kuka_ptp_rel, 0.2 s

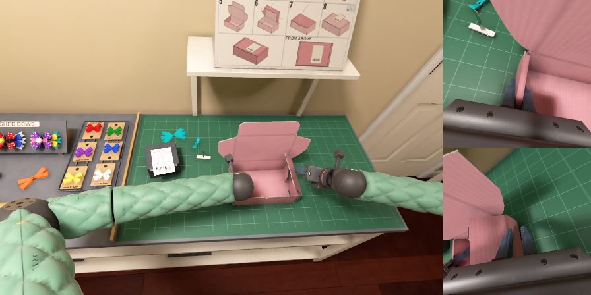R joints 48 54 -84 122 15 -56 94, 663 -154 87, 63 24 -74, -2 -94 -33, 18. L joints 50 43 -89 116 16 -73 87, 665 110 26, 57 -1 -82, 2 -100 3, 9. Torso joints 792. Base. Camera 249 224 796, 59 -9 -80, -5 -100 7

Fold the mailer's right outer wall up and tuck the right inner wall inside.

R: PTP_REL {A1 0.07, A2 0.52, A3 0.04, A4 0.15, A5 0.33, A6 0.56, A7 -0.35}
R: GRIP(0.0)
L: GRIP(0.0)
